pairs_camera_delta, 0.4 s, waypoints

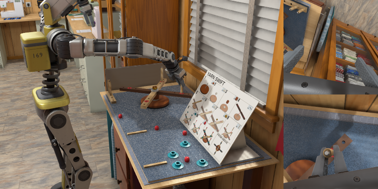R 227 -58 1763, 43 65 63, 62 29 -73, 13. L -327 -452 1981, 26 84 47, -43 -34 84, 110. Base. Camera 778, -2 -92 -39

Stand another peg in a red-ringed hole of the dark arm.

R: position x=+0 y=+8 z=+3 rotation rx=-0.2 ry=-0.1 rz=+0.2 grip=-13 | L: position x=+1 y=+0 z=+0 | base forward=+0 left=+0 turn_left=+0.0
